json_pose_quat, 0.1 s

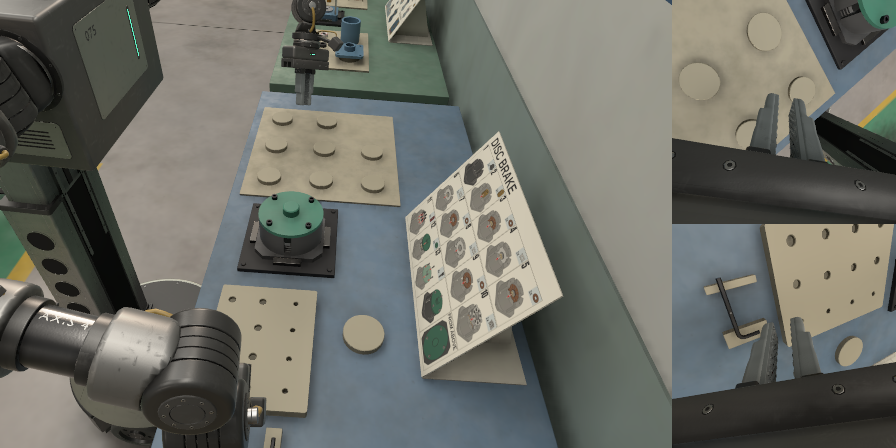R 462 -516 126, -5 45 -89, -10 88 45, 15. L 450 227 187, 2 -44 -90, -69 -66 30, 12. Base. Camera 583 -790 769, -2 72 -70, 99 9 6
{"right": {"position": [0.462, -0.516, 0.126], "rotation": [0.011, 0.055, -0.971, -0.233], "gripper": 0.015}, "left": {"position": [0.450, 0.227, 0.187], "rotation": [0.204, 0.906, -0.359, 0.092], "gripper": 0.012}, "base": [0.000, 0.000, 0.000]}

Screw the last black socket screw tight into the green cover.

{"right": {"position": [0.467, -0.560, 0.105], "rotation": [0.006, 0.029, -0.967, -0.255]}, "left": {"position": [0.451, 0.227, 0.187]}}
